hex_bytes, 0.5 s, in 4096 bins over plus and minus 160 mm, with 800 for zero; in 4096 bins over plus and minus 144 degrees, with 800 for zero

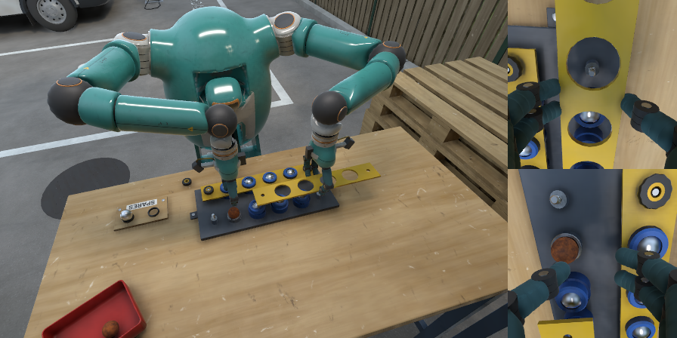R -90 563 486, -1 100 0, -23 -1 97, 41, tips 0 -29 146, 12 29 147, -12 28 147. L 144 556 511, 0 100 2, 24 2 -97, 52, tips 0 34 145, 12 -35 146, -12 -35 146. Base. Camera 1493, -4 70 71, 100 5 0

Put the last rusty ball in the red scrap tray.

82E68A8027FE800800AB9800800800800800800800800800800800800800800800B60800800800800800800800800800800800800
